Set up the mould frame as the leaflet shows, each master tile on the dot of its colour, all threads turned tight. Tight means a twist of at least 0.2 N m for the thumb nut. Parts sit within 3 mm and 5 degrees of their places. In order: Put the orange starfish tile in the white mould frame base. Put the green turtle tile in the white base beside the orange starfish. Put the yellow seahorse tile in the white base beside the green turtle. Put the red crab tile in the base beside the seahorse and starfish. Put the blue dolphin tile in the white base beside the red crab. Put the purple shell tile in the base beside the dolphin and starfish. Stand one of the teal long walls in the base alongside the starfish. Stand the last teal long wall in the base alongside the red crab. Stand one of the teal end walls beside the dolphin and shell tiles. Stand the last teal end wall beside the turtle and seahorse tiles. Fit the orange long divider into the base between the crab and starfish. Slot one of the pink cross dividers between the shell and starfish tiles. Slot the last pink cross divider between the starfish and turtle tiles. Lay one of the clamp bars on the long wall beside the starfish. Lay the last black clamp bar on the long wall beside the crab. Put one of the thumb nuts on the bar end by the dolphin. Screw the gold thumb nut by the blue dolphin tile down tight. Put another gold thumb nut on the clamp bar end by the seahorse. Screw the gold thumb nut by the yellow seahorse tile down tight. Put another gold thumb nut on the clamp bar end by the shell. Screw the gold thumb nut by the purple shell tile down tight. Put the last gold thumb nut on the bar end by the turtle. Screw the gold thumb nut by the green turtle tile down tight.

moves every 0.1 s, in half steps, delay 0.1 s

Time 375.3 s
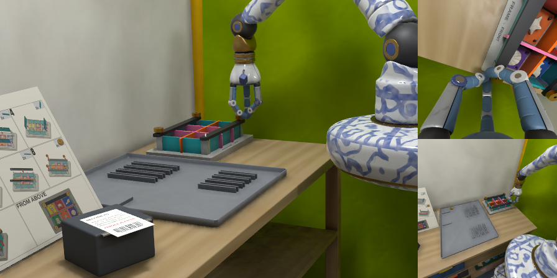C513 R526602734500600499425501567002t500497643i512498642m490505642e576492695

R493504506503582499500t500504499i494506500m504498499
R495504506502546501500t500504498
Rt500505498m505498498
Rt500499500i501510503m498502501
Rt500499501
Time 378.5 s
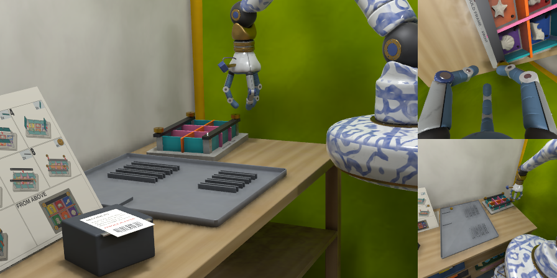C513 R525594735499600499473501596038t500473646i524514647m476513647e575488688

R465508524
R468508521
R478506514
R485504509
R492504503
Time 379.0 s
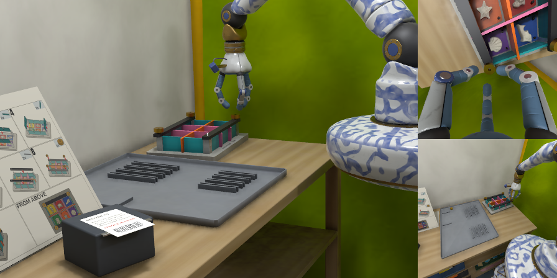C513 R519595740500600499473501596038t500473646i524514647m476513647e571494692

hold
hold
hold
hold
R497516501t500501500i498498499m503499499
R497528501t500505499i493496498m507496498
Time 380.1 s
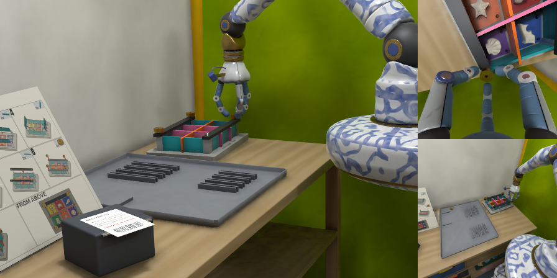C513 R518602740500600499473501596034t500474646i522512647m478512647e569497694

hold
hold
R498504499500456500500
R498504499500410500500
R497504501500390500500
R496502500500388500500
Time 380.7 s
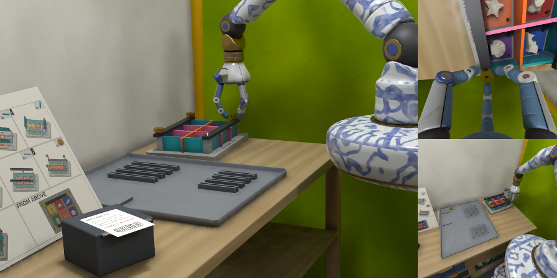C513 R518602740500600499445501584035t500474646i522512647m478513647e570498695

R497502501501388503500e533508528
R497502501501388503500
R497502501500388500500
R496504498500388500500
R498504499500388500500
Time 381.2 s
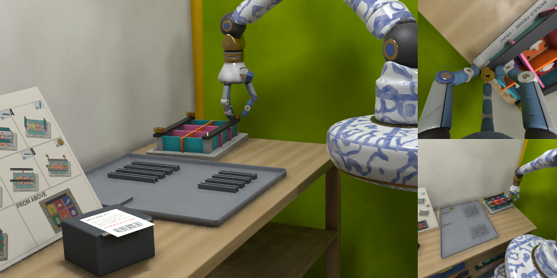C513 R518602740500600499400500497035t500474646i522512647m478513647e576500701

R497502501502388501500
R497502501500388500500e531516528
R498504499500388500500
R497504501499390502500
R496502498499390502500
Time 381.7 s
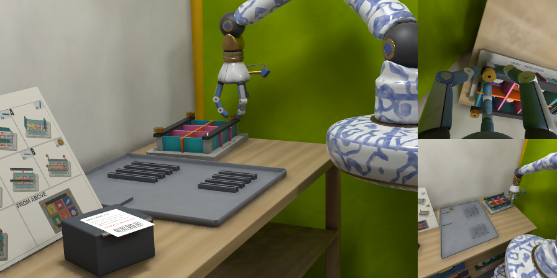C513 R518602740500600499450499414035t500474646i522512647m478513647e581504707

R497502501502388501500
R497504501502394501500
R498504499500432500500
hold
hold
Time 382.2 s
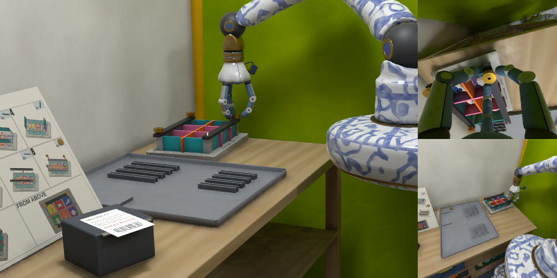C513 R518602740500600499535499406035t500474646i522512647m478513647e585508711

hold
Rt500502500i497499500m503499500
Rt500504500i495498500m504497500
Rt500504500m504497500
Rt500504500i496497500m502499500
Rt500504501i496497500m500500499
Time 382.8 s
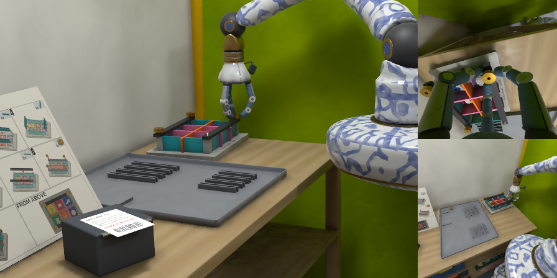C513 R518602740500600499537499407028t500478646i518511647m480511647e585508711

Rt500504501i500499500
Rt500505500
Rt500506499i500500499
Rt500506499
Rt500502499i496498498m502499499
Rt500504498i492496497m507496498
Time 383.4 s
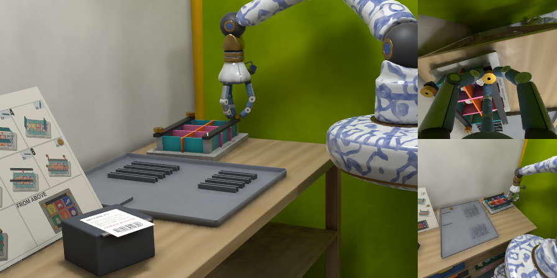C513 R518602740500600499537499407022t500485647i517510646m480511646e585508711

R496502498t500507496i488494495m511494496
R496502498500506500500t500508496i488494495m511494495
R496502498500544500500e505494498
R496502498500584500500
R496502498501606498500
R495502497501610498500i486499495m507490496
R495502496498610499500i484503495
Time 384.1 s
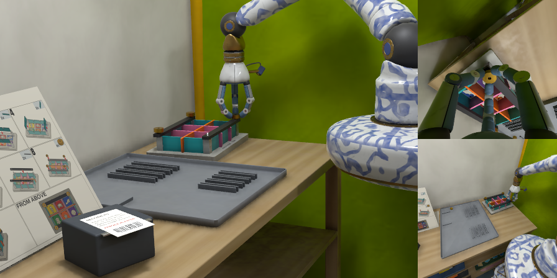C513 R518602740500600499488499401021t500486646i519504646m484514645e583505709

R494502495498610499500i483506495
R494502495500612500500e489486486
R492502494500612500500
R489502495500610500500t500504498m508496496
R489502495498610499500i483509496m510494495
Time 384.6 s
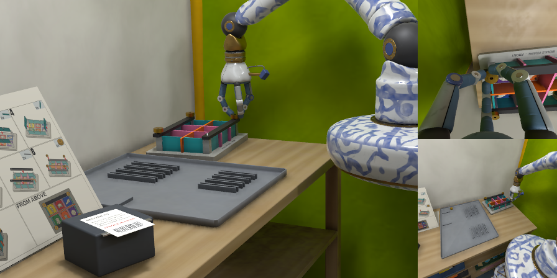C513 R519602741500600499410500456015t500489645i518499645m483507645e579501704

R486500496500610500500
R488500497500612500500t500504499i490505498m509499498
R490500498500612500500m508501498
R489502499500612500500t500504499m506501498
R489504499499610497500t500505499i492506499m506500498
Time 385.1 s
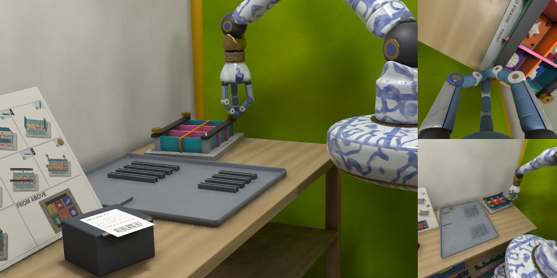C513 R519602740500600499414500551006t500492644i511496642m487504643e573498698

R491506500499610497500i492506499
R493506501501610498500t500505498e488498488
R495506502501612498500t500506498i492506499m502499500
R496508505501588498500t500500502i499510505m495502505
R496508505501546498500t500501502i498509505m496502505
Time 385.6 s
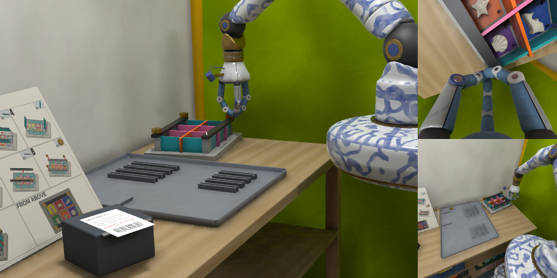C513 R518601739500600499494501600002t500492645i510495642m493505642e568497693

Rt500503501m499501503
Ri496509503m503498501
R496504500500500500500m504497500
Ri496509502m504497500
Rm505497500
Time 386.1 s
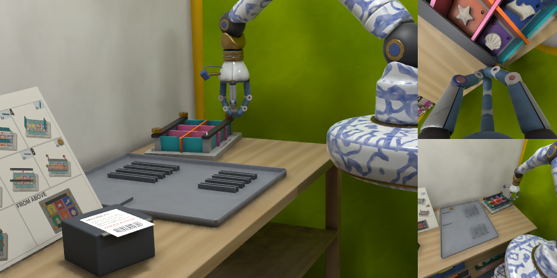C513 R518601739500600499515501599003t500491648i509496645m491505647e567496691

Rt500504498i497508500m503499499
Rt500507495i493506497m507497495
R497506505t500509494i491503495m509495493
R497506505t500503496i495505498m503497496
Rt500490499i507512501m491504500
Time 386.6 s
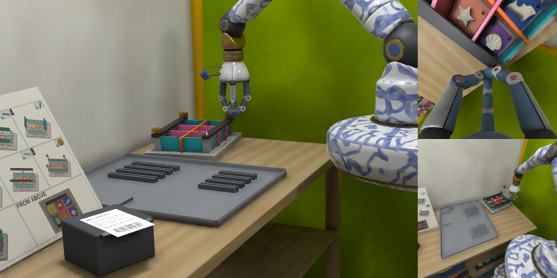C513 R518601739500600498515502599000t500492647i509496644m496504645e567496691

Rt500480500i517518503m482509502
Rt500480501i519520504m482510502
Ri520520506
Rt500496500i516516504
Ri512515504
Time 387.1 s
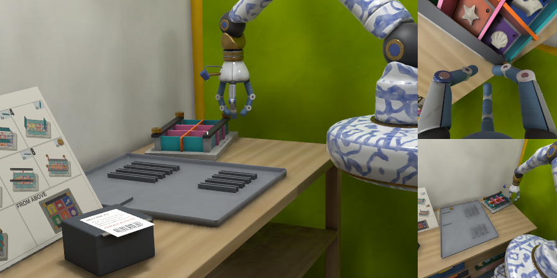C513 R518601739500600499515501599035t500471647i521506644m478513646e567496691

Rt500501500i512515504
R496494505i512516504
R496480505t500501500i513517505
R496470505i511517504
R499472502t500501500i504508502
R498480499i494495499
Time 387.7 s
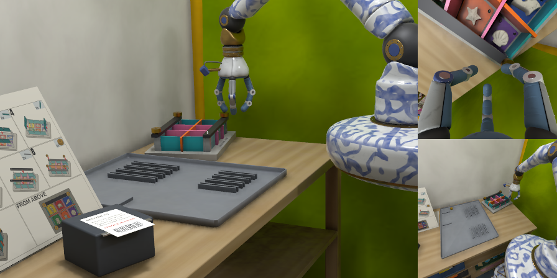C513 R518597739499600499515501599047t500472647i532522648m477514646e568495690

R498490499t500501500i491490498
R496498498i492490498
hold
hold
hold
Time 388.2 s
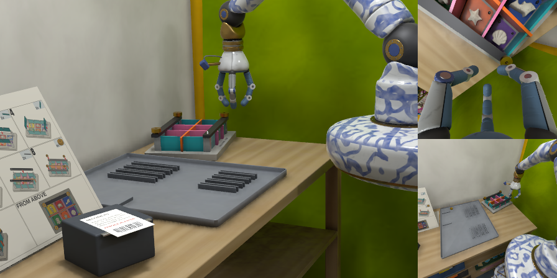C513 R518594739500600499515501599039t500473646i524514647m477514646e568493689

hold
R490504508
R480506519
R472508527
R469508530
R472508527
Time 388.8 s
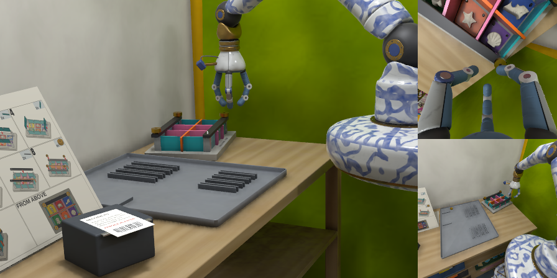C513 R514594743500600499514501599038t500473646i523514647m477514646e566497692

R480508519
R486506511
R491504505
R494502504
hold
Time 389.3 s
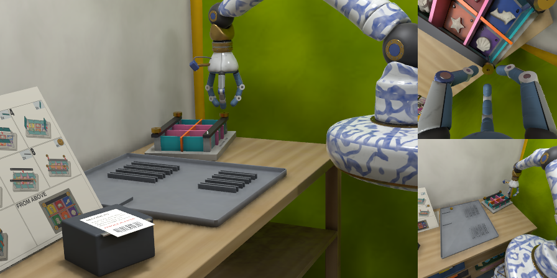C513 R510595747500600499514501599038t500473646i523514647m477514646e563503694

hold
hold
hold
R496516498t500502499i497498499m502499499
R496528498t500505498i493496497m506496497
R496534498t500501500i498499500m501499500
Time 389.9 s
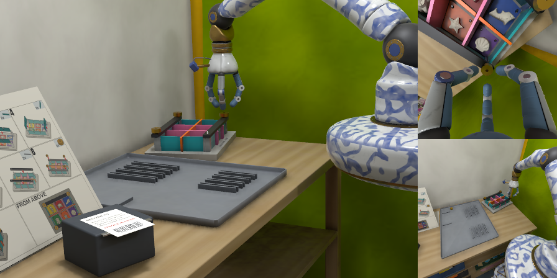C513 R510597748500600499514501599036t500474646i522513646m477513646e563504695

R498530499t500503499i496498498m504498499
R498522499t500498502i503502502m498502502
R498514499t500498501i503502501
hold
hold
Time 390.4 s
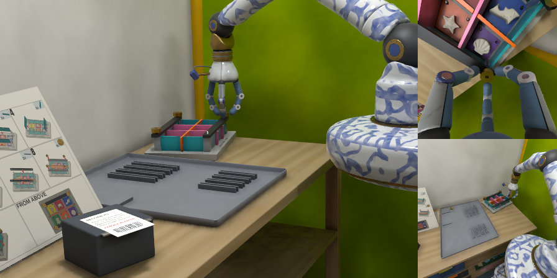C513 R510602748500600499514501599034t500474647i521512646m479513646e562506695

Rm499500500
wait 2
R497504501500456500500
R497504501500410500500
R497504501499388502500
R496502498499386502500
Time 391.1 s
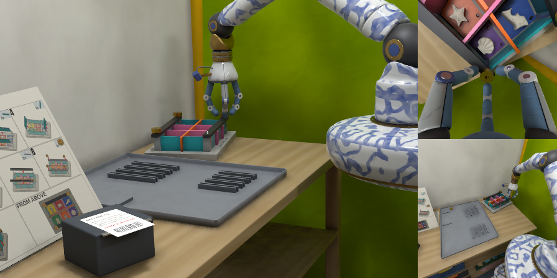C513 R510602748500600499484501599036t500474647i522513646m478513647e563507697

R498502499501386503500
R497502501501386503500e529504524
R497502501499388502500
R497504501500388500500
R496504498502388501500
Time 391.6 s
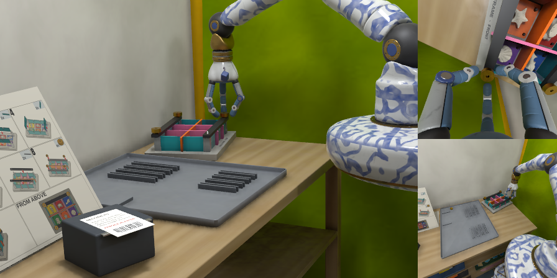C513 R510602748500600499407500538036t500474647i522513646m478513647e568508702

R496504498501388503500
R497502501499386502500
R497502501500388500500
R498504499502388501500e527512523
R498504499499386502500
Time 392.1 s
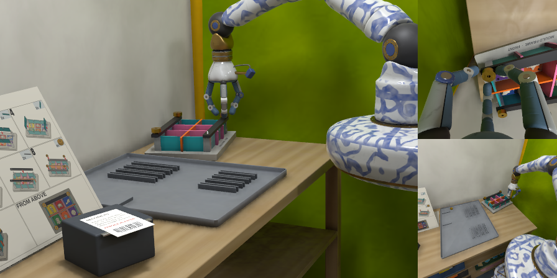C513 R510602748500600499419499441036t500474647i522513646m478513647e571510706

R497502501499388502500
R496504500501386503500
R498504499502386501500
R498504499502394501500
R497504501500434500500
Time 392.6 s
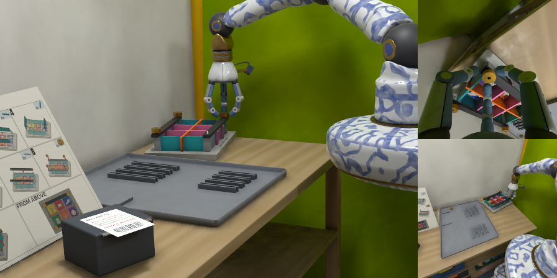C513 R510602748500600499508499400036t500474647i522513646m478513647e576514710

R498504499500474500500
hold
R498502499500500500500
hold
hold
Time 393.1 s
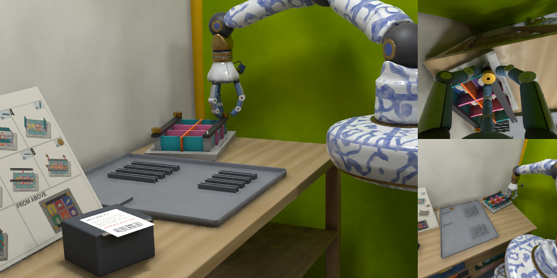C513 R510603748500600499537499407036t500474647i522513646m478513647e577515711

Rt500503500i498499500m502499500
Rt500505500i496497500m504498500
Rt500505500
Rt500505500i496497500m504497500
Rt500505500i496498500m500500499
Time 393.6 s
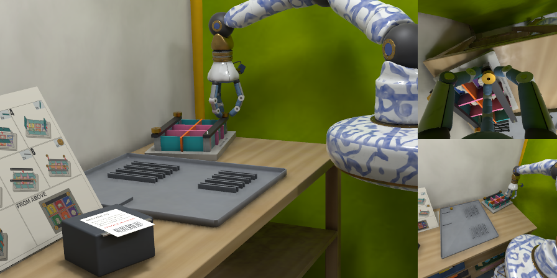C513 R510603748500600499537499407028t500479647i519511647m480512647e577515711

Rt500505500i496498500m500500499
Rt500505500i499500500
Rt500505500i500500499
Rt500501499i497498498m502499499
Rt500504497i492495496m507496497
R496502498500506500500t500505497i490494496m509495497
R496502498500544500500i491495497
